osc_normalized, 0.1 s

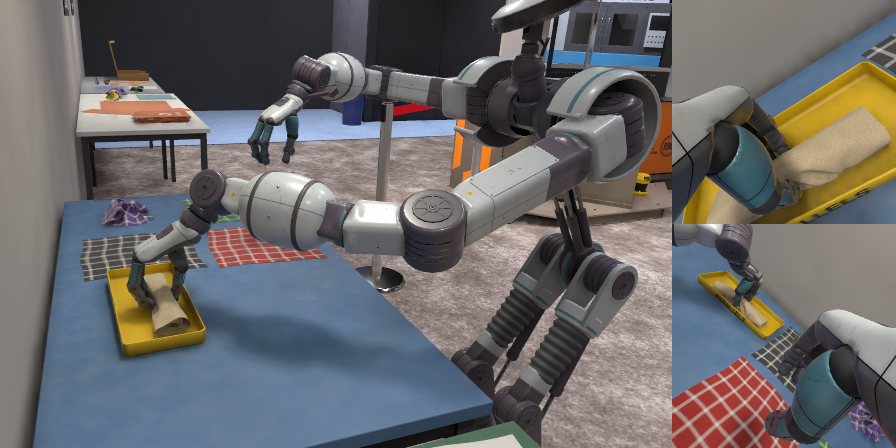R 626 -352 1094, 9 4 -100, 94 34 10, 49, tips 21 23 154, 30 93 155, 6 93 155. L 965 -40 883, 2 -1 -100, -100 -5 -2, 28, tips 21 -31 154, 28 -79 155, 5 -79 155. Base. Camera 1045 1103 1433, -36 -87 -33, -93 37 4

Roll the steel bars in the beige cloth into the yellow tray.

[0.000, 0.000, 0.000, 0.000, 0.000, 0.000, 0.17, 0.000, 0.000, 0.000, 0.000, 0.000, 0.000, 0.000, 0.000, 0.000, 0.002, 0.000, -0.013, 0.000, 0.000, 0.000, 0.78, -0.001, 0.022, 0.012, 0.003, -0.016, 0.002, 0.002, -0.011, 0.006, 0.000, 0.000, 0.000]
